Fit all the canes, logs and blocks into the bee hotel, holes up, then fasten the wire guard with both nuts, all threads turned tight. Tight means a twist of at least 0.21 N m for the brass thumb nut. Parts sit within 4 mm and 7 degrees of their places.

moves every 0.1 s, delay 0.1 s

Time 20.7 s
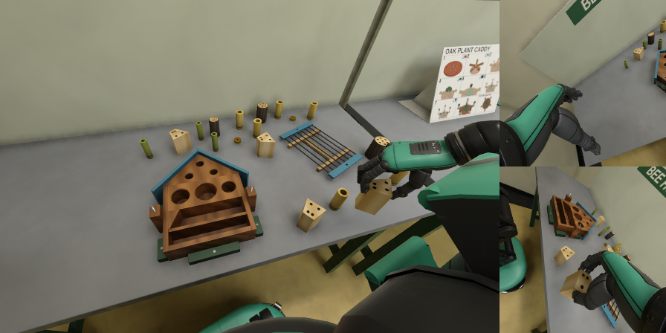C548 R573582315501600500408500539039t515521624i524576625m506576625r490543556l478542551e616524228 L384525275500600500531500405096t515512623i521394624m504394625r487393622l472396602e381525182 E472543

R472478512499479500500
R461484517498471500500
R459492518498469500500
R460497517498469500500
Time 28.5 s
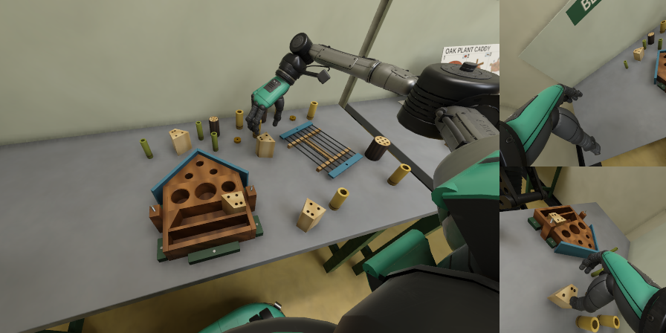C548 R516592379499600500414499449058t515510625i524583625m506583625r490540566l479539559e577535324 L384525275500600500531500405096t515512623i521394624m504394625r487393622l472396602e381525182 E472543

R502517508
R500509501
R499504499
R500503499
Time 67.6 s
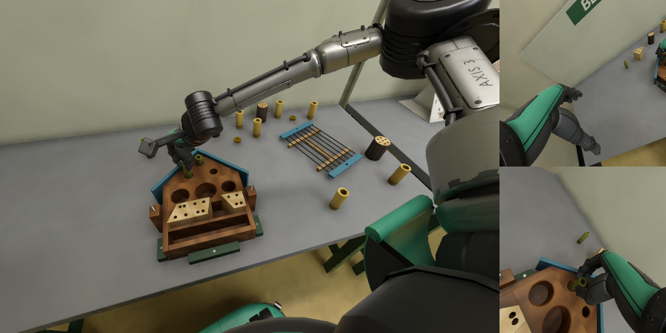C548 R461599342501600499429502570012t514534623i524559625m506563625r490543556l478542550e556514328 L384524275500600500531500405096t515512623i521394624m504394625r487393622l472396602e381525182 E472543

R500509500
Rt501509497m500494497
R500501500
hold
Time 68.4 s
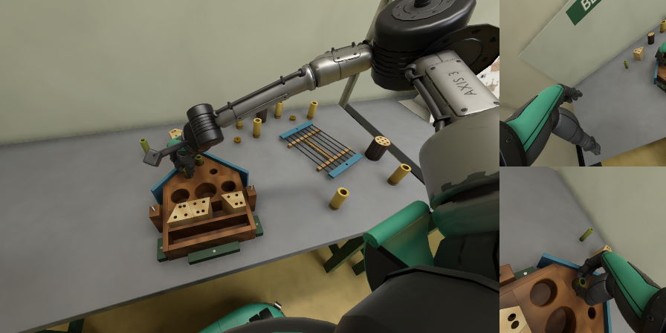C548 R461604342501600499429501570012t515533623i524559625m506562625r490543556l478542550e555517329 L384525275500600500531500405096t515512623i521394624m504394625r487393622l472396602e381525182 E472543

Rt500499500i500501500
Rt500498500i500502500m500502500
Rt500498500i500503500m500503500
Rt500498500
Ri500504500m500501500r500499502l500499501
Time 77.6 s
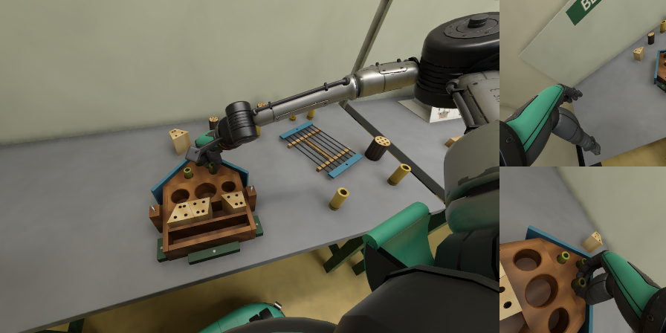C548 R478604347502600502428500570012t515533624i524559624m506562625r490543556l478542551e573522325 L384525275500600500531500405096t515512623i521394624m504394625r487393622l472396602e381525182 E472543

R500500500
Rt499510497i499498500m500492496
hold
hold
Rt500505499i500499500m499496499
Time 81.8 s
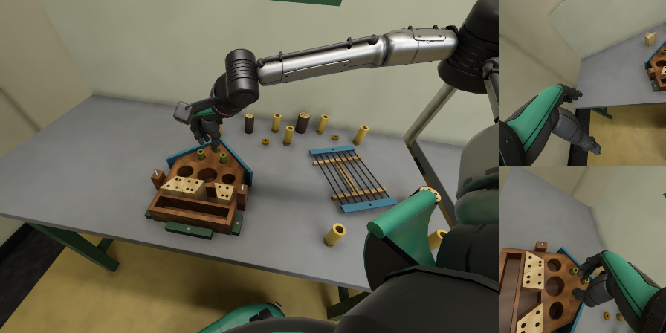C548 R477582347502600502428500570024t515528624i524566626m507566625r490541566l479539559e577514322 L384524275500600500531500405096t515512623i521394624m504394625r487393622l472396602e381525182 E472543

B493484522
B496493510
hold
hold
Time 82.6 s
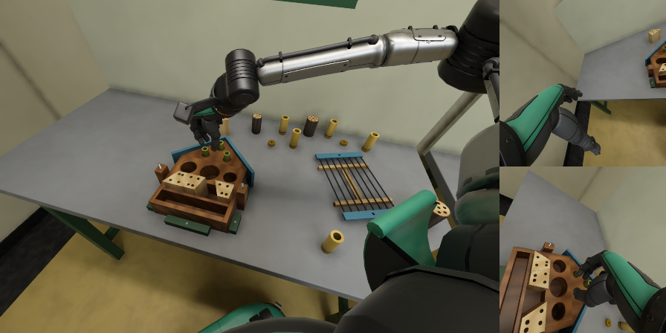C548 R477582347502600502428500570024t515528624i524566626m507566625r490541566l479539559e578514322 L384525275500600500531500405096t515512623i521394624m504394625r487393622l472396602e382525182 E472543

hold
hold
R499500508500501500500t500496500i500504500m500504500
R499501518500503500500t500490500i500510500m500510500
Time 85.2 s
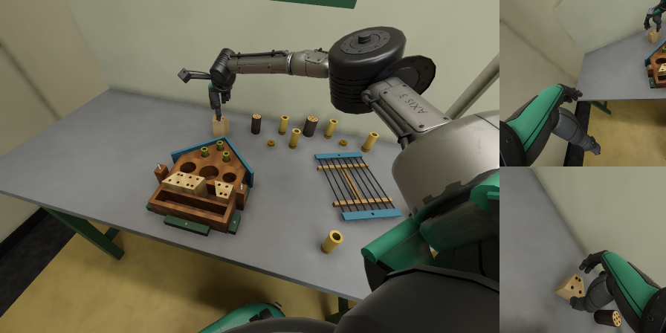C548 R474599408500600500473500596058t515510624i524583626m507583625r490541566l479539559e543528330 L384525275500600500531500405096t515512623i521394624m504394625r487393622l472396602e381525182 E472543

R501516501t500502500r500499500
R500516500t500503500i500499500
R501514500t500508499i500496499m500495499r500500499l500500499
R500509500t499500500i500500499m500499500r500501500l500499500
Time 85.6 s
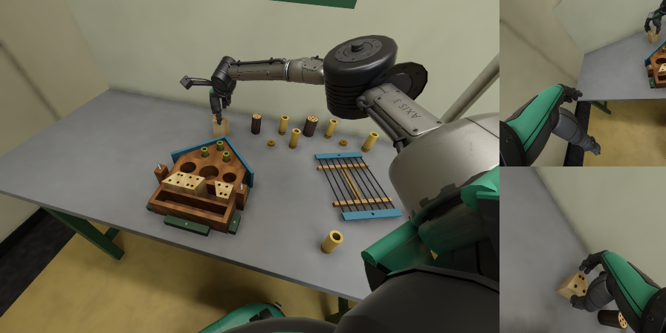C548 R474604408500600500473500596054t515513624i524582626m507582625r490540566l479539559e542531330 L384525275500600500531500405096t515512623i521394624m504394625r487393622l472396602e381525182 E472543

R500504500t500506500i500496500m500496500r500501499l500500499
Rt500499500i500498500m500499500r500500501l500500501
Rt500504500m500498500l500501500
Rt501509499i500496500m500495499r500500498l500501498
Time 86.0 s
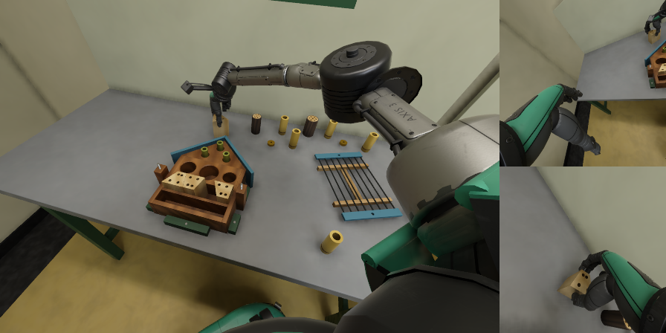C548 R474607409500600500473500596045t515518624i523578625m507578625r490541565l479539559e541533330 L384525275500600500531500405096t515512623i521394624m504394625r487393622l472396602e381525182 E472543

Rt501515497i500493499m500493498l501500497
Rt501516497i499492499m499492498r500500497l501500497
Rt501516497i499491499m499491498r500500497l501500498
Rl500500498
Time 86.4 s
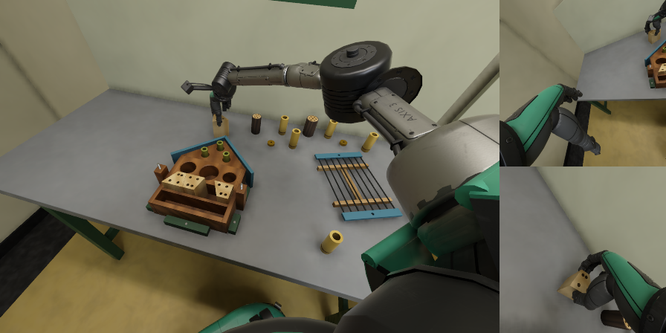C548 R474607409500600500473500596040t515521624i524576625m507576625r490540563l479539557e541533330 L384525275500600500531500405096t515512623i521394624m504394625r487393622l472396602e381525182 E472543

Rr500500497l500500498
Rr500500497l500500498
hold
Rr500501497l500501498
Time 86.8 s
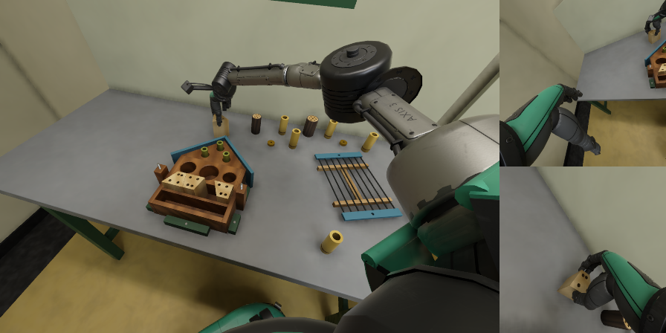C548 R474607409500600500473500596039t515521624i523576625m506576625r491540560l479540554e542533330 L384525275500600500531500405096t515512623i521394624m504394625r487393622l472396602e381525182 E472543

hold
hold
R500493500t500516497r499501499l500501499
R500484500e501489501
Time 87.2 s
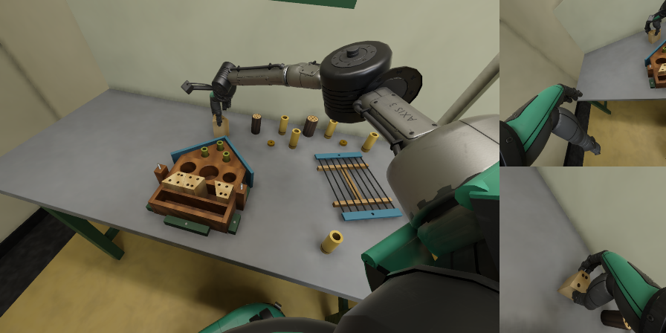C548 R474607409500600500473500596040t515521624i523576625m506576625r491541557l479541552e542533330 L384525275500600500531500405096t515512623i521394624m504394625r487393622l472396602e381525182 E472543

R500467500e505480500
R500453498r500501499
R500441493500501499500
R500441482500503499500
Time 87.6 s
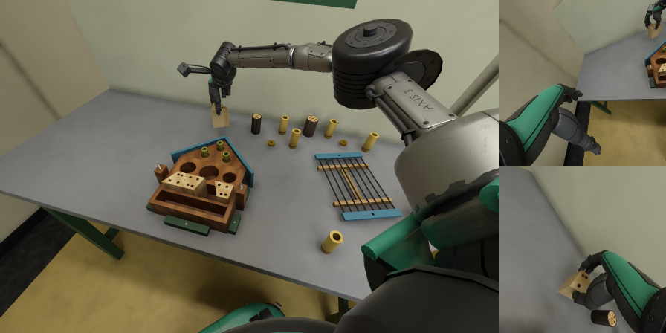C548 R474592408500600500473500596039t514521624i523575625m506576625r490542556l478542551e544526330 L384525275500600500531500405096t515512623i521394624m504394625r487393622l472396602e381525182 E472543

R500455463501507499500e523466495
R500475443502510500500e526469493
R500491431502512499500e521476493
R500497429502514499500e513480493
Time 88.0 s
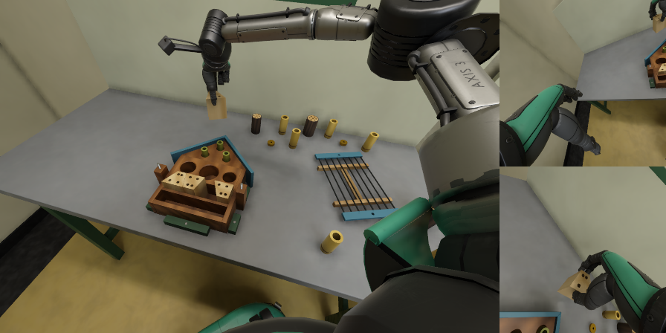C548 R474577391500600503484497599039t514521624i523575625m506576625r490542556l478542551e552514328 L384525275500600500531500405096t515512623i521394624m504394625r487393622l472396602e381525182 E472543

R500501429502515499500
R499501429502515500500
R499501428502514500500e490489497
R500501428501514500500e482489497
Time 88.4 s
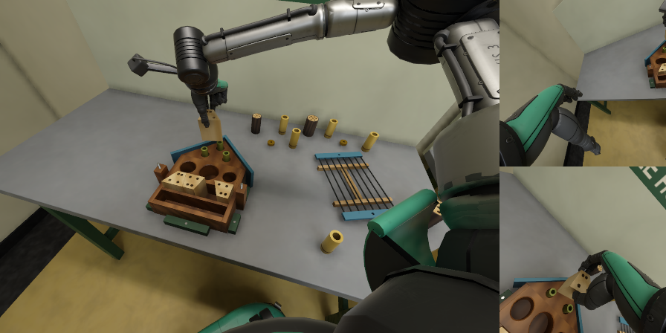C548 R475576363501600507504493600039t514521624i523575625m506576625r490542556l478542551e556507326 L384525275500600500531500405096t515512623i521394624m504394625r487393622l472396602e381525182 E472543

R500502429501514500500e476489497
R499504432501512499500e470492497
R499509443501509499500e471496498
R500515456501507499500
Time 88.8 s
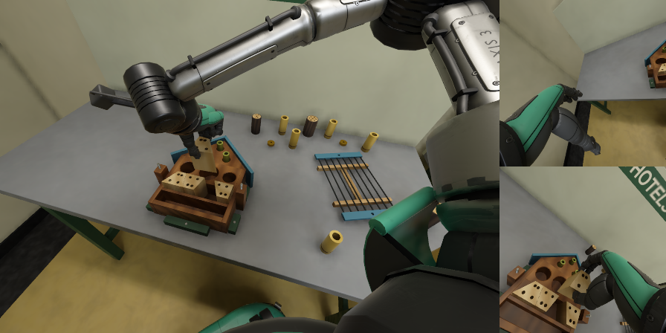C548 R475577336502599510521490597039t514521624i523575625m506576625r490542556l478542551e548502325 L384525275500600500531500405096t515512623i521394624m504394625r487393622l472396602e381525182 E472543

R500515474500504500500
R500513488
R500508496
R500504498
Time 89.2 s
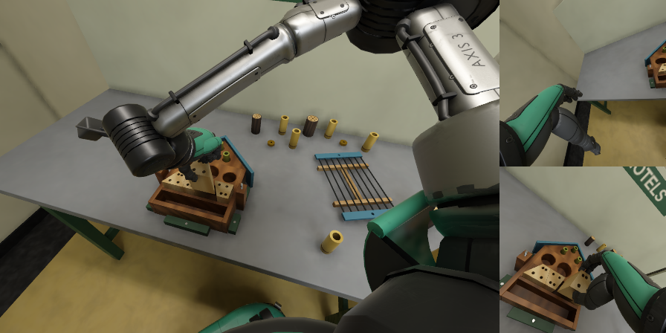C548 R475583326503599511526489596039t514521624i523575625m506576625r490542556l478542551e540504324 L384525275500600500531500405096t515512623i521394624m504394625r487393622l472396602e381525182 E472543

R500502499
hold
R500500500
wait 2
R501499501500500501500
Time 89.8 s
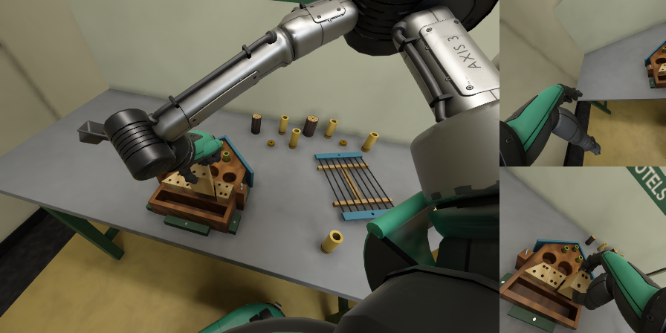C548 R475584326503599510526489596039t514521624i523575625m506576625r490542556l478542551e539505325 L384525275500600500531500405096t515512623i521394624m504394625r487393622l472396602e381525182 E472543

R502500503500501502500
R502502502
R501504501
R500508500t502516496m500493499
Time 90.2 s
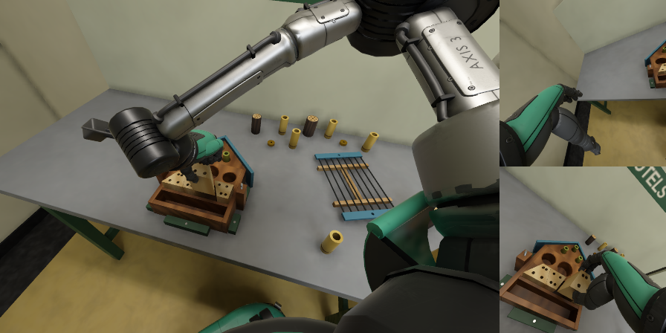C548 R475584327501599510527490596039t514521624i523575625m506576625r490542556l478542551e541505325 L384525275500600500531500405096t515512623i521394624m504394625r487393622l472396602e381525182 E472543

R499512501
R500515503
R501515506
R501512505
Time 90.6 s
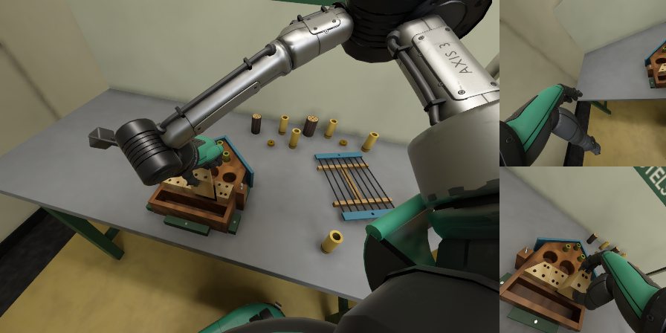C548 R475588327501599510527490596039t515521624i523576625m506576625r490542556l478542551e539507326 L384525275500600500531500405096t515512623i521394624m504394625r487393622l472396602e381525182 E472543

R501508502
R500505498
R500502497
R500503500498500501500
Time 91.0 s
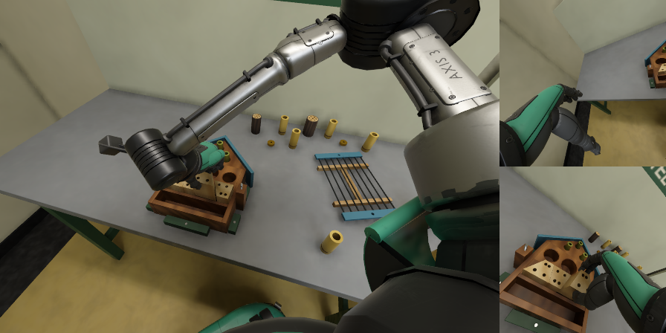C548 R475593328501599510527490596039t515521624i523576625m506576625r490542556l478542551e539510326 L384525275500600500531500405096t515512623i521394624m504394625r487393622l472396602e381525182 E472543

R501507503495500502500e508503502
R502515505493500502500e509507503
R502520506493500502500e509509504
R502522504495500501500e503510504
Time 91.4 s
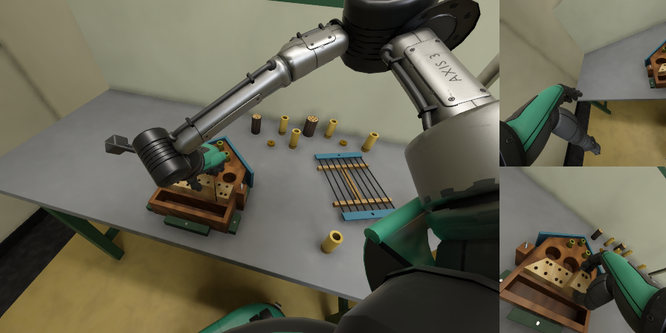C548 R475596329499600505527496596039t515521624i523576625m506576625r490542556l478542551e541511327 L384525275500600500531500405096t515512623i521394624m504394625r487393622l472396602e381525182 E472543

R501518502
R500514499
R500508499
R500503500
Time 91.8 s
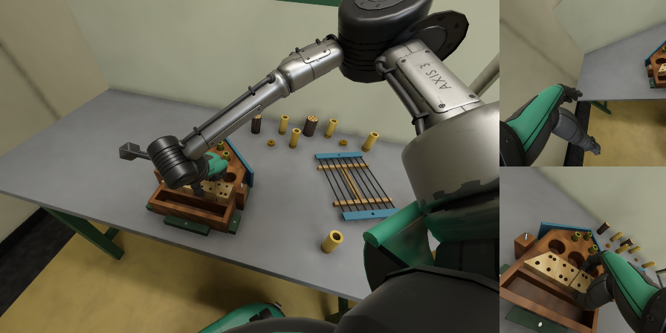C548 R476604330499600500527500596039t515521624i523576625m506576625r490542556l478542551e541515328 L384525275500600500531500405096t515512623i521394624m504394625r487393622l472396602e381525182 E472543

hold
hold
Rt501512498i499493499m500494499
Rt500504500i500498500m500498500
Rt500499500i500501500m500501500
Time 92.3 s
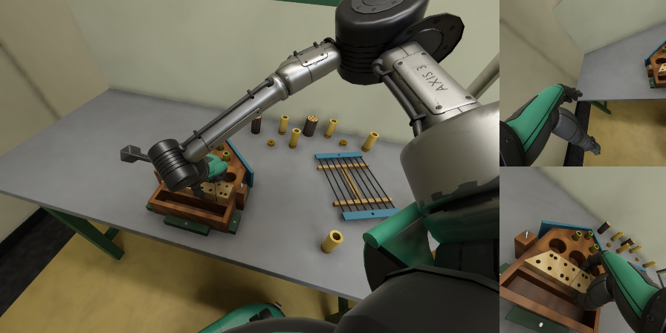C548 R476604330499600500527500596040t515521624i523576625m506576625r490542556l478542551e540515328 L384525275500600500531500405096t515512623i521394624m504394625r487393622l472396602e381525182 E472543

Rt500499500i500502500m500502500
Rt500499500i500502500m500502500
Rt500498500i500503500m500503500
hold
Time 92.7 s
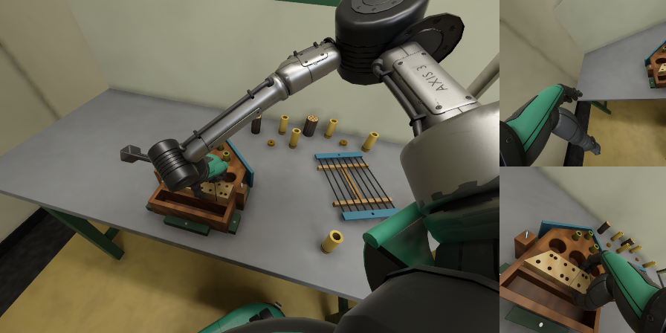C548 R476604330499600500527500596044t515519624i523578625m506578625r490542556l478542551e540515328 L384525275500600500531500405096t515512623i521394624m504394625r487393622l472396602e381525182 E472543

Ri500501500m500501500
R500499500t500497500r500500503l500499501
R500492500r500499504l500498505
R502482501t500496500i500501500m500501500r500497504l500499504
R510468504500497500500t500492500i500507500m500507500r500499505l500499503
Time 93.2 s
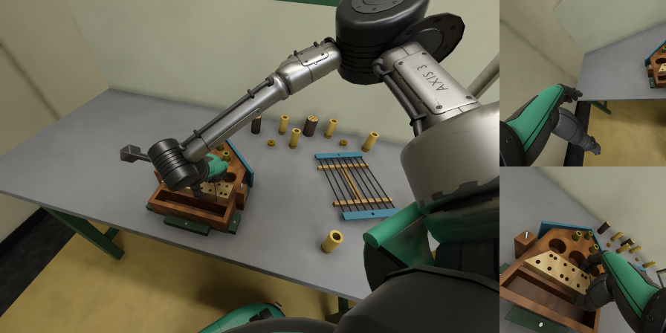C548 R476603330499600500527500596049t515516624i523579625m506580625r490542558l478540553e541515328 L384525275500600500531500405096t515512623i521394624m504394625r487393622l472396602e381525182 E472543

R521460509500493500500t500491500i500509500m500509500l500500502e540477494
R539467518500487500500r500500504e563482490
R554482524500483499500t500496500r500500502l501500502e583496485
R562493527500479499500r500500502e595512475
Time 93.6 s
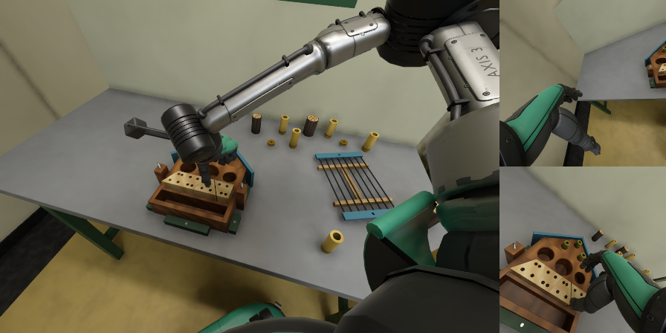C548 R484590334499600500518500598066t515507624i523588625m506588626r490541564l478540557e557508326 L384525275500600500531500405096t515512623i521394624m504394625r487393622l472396602e382525182 E472543

R564498527500478499500l500500502e598526462
R561500526501477500500r500500501l500500502e592543450
R557500524501477500500e579558441
R556500521501477500500e564566434
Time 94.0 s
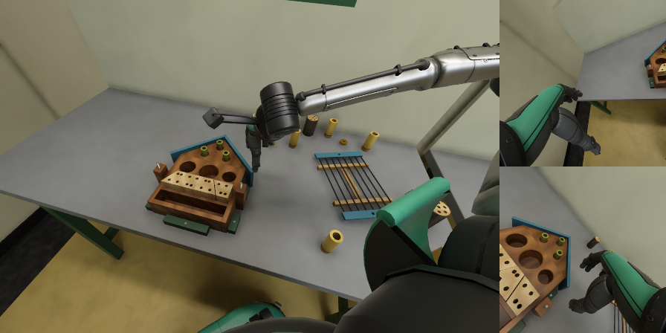C548 R508588344499600499487500599068t515505624i523588625m506589625r490541565l478540559e595517312 L384524275500600500531500405096t515512623i521394624m504394625r487393622l472396602e381525182 E472543

R559502519501476499500e545558432
R563501516501474499500e532538433
R568500513501473498500
R570500507501472499500
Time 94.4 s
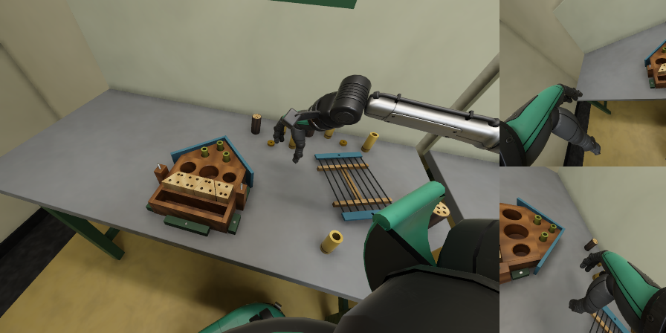C548 R531589352498600499454500589068t515505624i523588625m506589625r490541566l478540560e615540285 L384525275500600500531500405096t515512623i521394624m504394625r487393622l472396602e381525182 E472543

R569499501501471499500
R568500493500470499500e503516466
R567500487500470499500e500516474
R565500480500470499500e499513479
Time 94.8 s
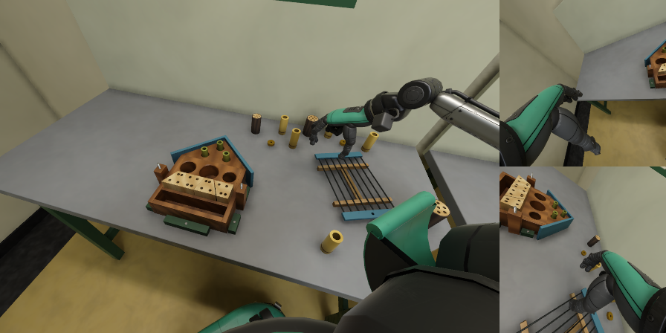C548 R560589353499600500424500564068t515505624i523588625m506589625r490541566l478540560e620546266 L384525275500600500531500405096t515512623i521394624m504394625r487393622l472396602e381525182 E472543

R562500475500471499500e499508484
R560500470500471499500e499505488
R559500466499472499500e499504489
R558500464499473498500
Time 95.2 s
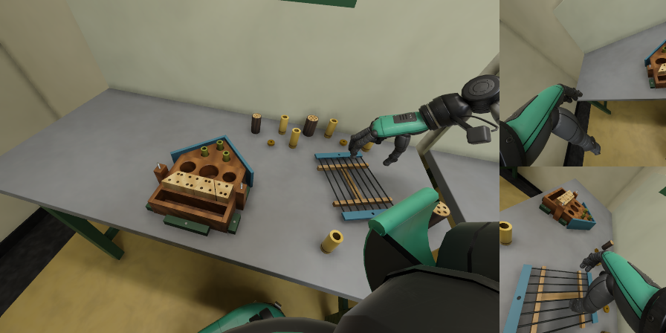C548 R586588344499600501405499530068t515505624i523588625m506589625r490541566l478540560e619551258 L384524275500600500531500405096t515512623i521394624m504394625r487393622l472396602e381525182 E472543

R557501463499474498500
R556502463499476499500e504482491
R555504464498478499500e507467493
R547509469498482498500e506462496
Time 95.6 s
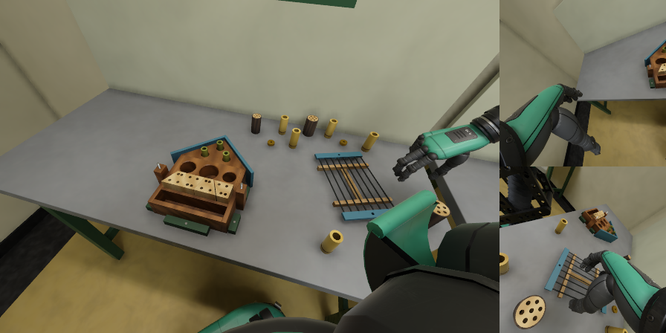C548 R609589329499600502400499495068t515505624i523588625m506589625r490541566l478540560e619549253 L384525275500600500531500405096t515512623i521394624m504394625r487393622l472396602e381525182 E472543

R535518478499486498500e504470500
R522521487499491498500
R510517494
R502511498
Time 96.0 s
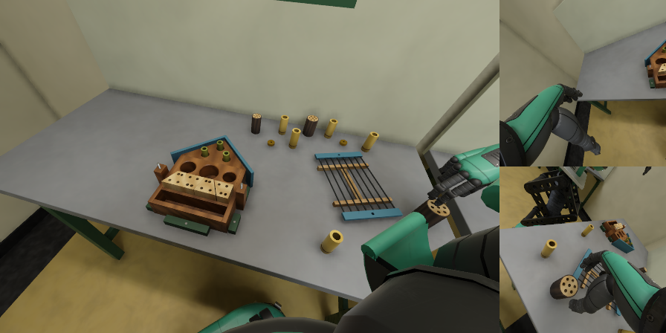C548 R625595319500600501403500476068t515505624i523588625m506589625r490541566l478540560e621538252 L384525275500600500531500405096t515512623i521394624m504394625r487393622l472396602e381525182 E472543

R499505500
R499502500
R500501500
hold
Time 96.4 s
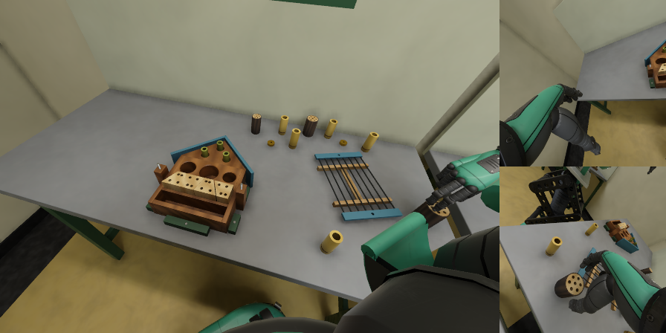C548 R625598319500600500403500475068t515505624i523588625m506589625r490541566l478540560e621538252 L384525275500600500531500405096t515512623i521394624m504394625r487393622l472396602e381525182 E472543

hold
R500500500
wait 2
R499505499500499501500t500502500i500499500m500499500
R498511499t501507500i500497500m500497499r500500499l501500499
R499516500t500504500i500496500m500496500r500500501l501499500
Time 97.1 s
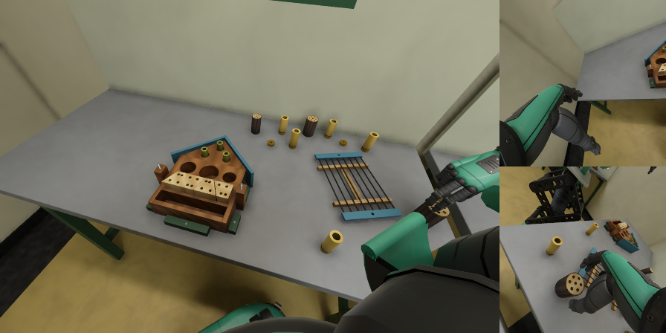C548 R625599319500600500403500474068t515505624i523588625m506588625r490541566l478540560e621538253 L384525275500600500531500405096t515512623i521394624m504394625r487393622l472396602e381525182 E472543

R499516500t500504500m500497500r500500499
R500513500t500501500r500500501
R500508499t500503500i500499500m500499500
R500504500t500509500i500496500m500496500r500500498l500501498
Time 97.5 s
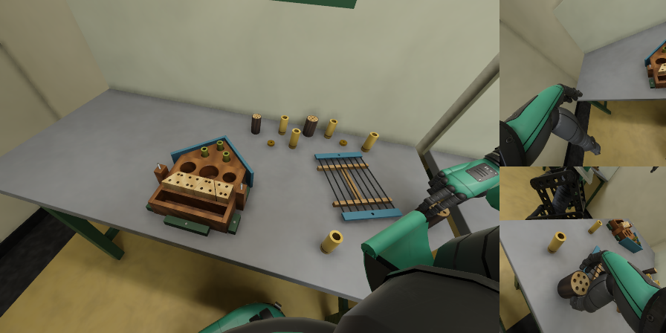C548 R625605319499600500403500474059t515511624i523585625m506585625r490540566l479539560e621539254 L384525275500600500531500405096t515512623i521394624m504394625r487393622l472396602e381525182 E472543

Rt500501500i500499500m500499500r499500500l500501500
Rt500498500i500499500m500499500r500500501
Rt500501500i500498500m500497500r500500501l500500501
Rt500504500i500495500m500495500
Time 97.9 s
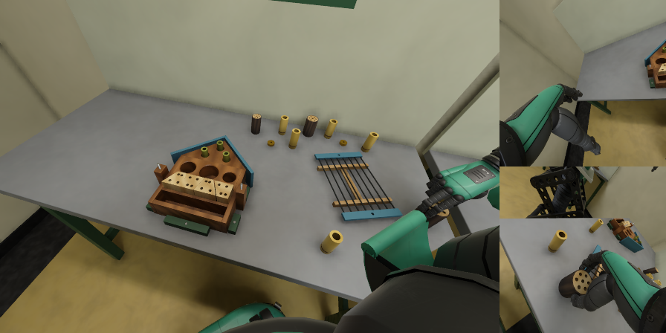C548 R625606319500600500403500474054t515514624i523583625m506583625r490540566l479540559e621539254 L384525275500600500531500405096t515512623i521394624m504394625r487393622l472396602e381525182 E472543

Rm500495500
Rt500504500i500495500m500499500
Rt500503500i500499500m500499500
Rt500509499i500497500m500496499r500500498l500500498
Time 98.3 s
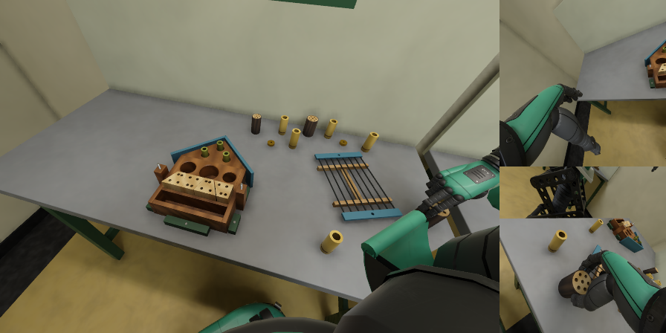C548 R625606319500600500403500474049t515515625i523579626m506579625r490540566l479539560e621539254 L384525275500600500531500405096t515512623i521394624m504394625r487393622l472396602e381525182 E472543

Rt501515497i500494499m500493498r500500497
Rt501516497i499492499m500492498r500500497l501500497
Rt501516497i499491499m500490498r500500497
Rr500500497l501501498
Rr500500497l500500498
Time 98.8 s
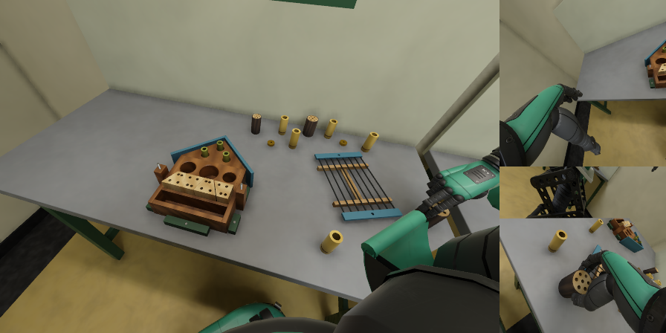C548 R625606319500600500403500474046t515517624i524578625m506579625r490540563l479540557e621539254 L384525275500600500531500405096t515512623i521394624m504394625r487393622l472396602e381525182 E472543

Rm500491498r500500497l500500498
hold
Rr500501497l500501498
hold
hold
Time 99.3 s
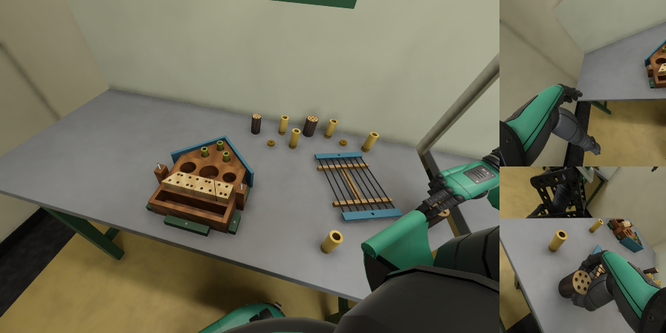C548 R625606319500600500403500474046t515517624i524578625m506578625r490540559l479540554e621539254 L384525275500600500531500405096t515512623i521394624m504394625r487393622l472396602e381525182 E472543

R500495500r499501499l500501498
R500487500
R500473499
R500459499r500501499e501486495
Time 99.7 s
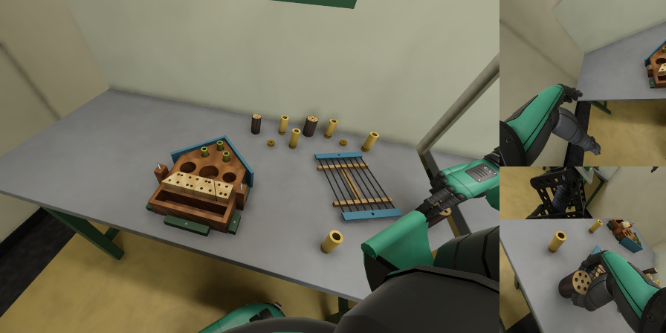C548 R625604319500600500403500474046t515517624i524578626m506578625r490542557l478541551e621539253 L384525275500600500531500405096t515512623i521394624m504394625r487393622l472396602e381525182 E472543

R497446500e501476496
R490441502e500470496
R470453506
R450469510
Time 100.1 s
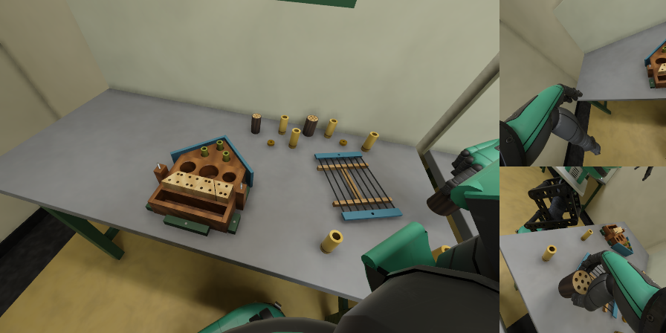C548 R623584319500600500403500474046t515517624i524578626m506578625r490542556l478542551e621530251 L384525275500600500531500405096t515512623i521394624m504394625r487393622l472396602e381525182 E472543

R438486512
R435495512
R434499512
R433500513
